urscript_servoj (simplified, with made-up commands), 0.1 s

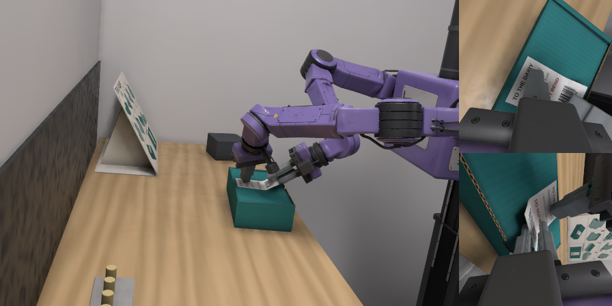R joints 103 2 61 105 -99 -104 62, 507 24 90, 78 -17 -61, 61 -3 79, 13. L joints 93 25 74 73 -37 -65 -20, 584 15 89, -2 -55 -84, -95 -25 18, 0. Torso joints 776. Base. Camera 838 1363 507, -14 -96 -25, -99 12 11
right: servoj([1.8035, 0.0362, 1.0614, 1.8319, -1.7309, -1.8073, 1.0887])
right: rq_move(220)
left: servoj([1.6175, 0.4439, 1.2958, 1.2757, -0.6499, -1.1387, -0.3464])
left: rq_move(255)
set_torso([0.776])
set_base([0.000, 0.000, 0.0000])

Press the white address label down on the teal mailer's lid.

right: servoj([1.8022, 0.0347, 1.0601, 1.8307, -1.7313, -1.8061, 1.0884])
right: rq_move(204)
left: servoj([1.6088, 0.4370, 1.2933, 1.2650, -0.6501, -1.1392, -0.3509])
set_base([0.000, 0.000, -0.0001])
